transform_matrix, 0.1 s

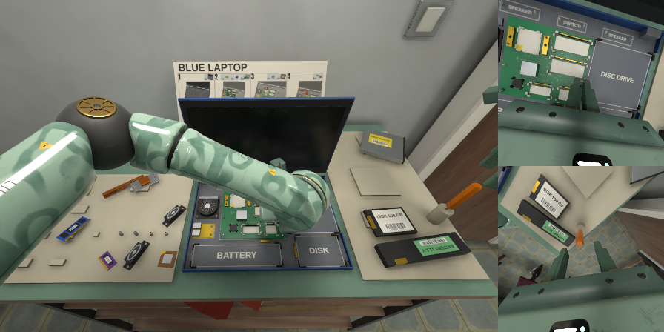R 423 -476 190, 1 0 -100, 86 -50 1, 48. L 423 -82 36, 40 0 -92, 0 -100 0, 6. Base. Head -1 47. Camera 151 -1 508, 68 -1 -73, -1 -100 0
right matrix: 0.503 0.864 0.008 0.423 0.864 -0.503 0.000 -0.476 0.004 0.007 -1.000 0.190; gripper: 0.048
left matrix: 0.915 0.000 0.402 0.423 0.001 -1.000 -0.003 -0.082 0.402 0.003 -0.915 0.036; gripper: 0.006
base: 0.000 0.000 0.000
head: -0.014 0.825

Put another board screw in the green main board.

right matrix: 0.503 0.865 0.008 0.423 0.865 -0.503 -0.001 -0.476 0.004 0.007 -1.000 0.190
left matrix: 0.915 0.003 0.402 0.424 0.004 -1.000 -0.001 -0.083 0.402 0.003 -0.915 0.032
head: -0.016 0.826
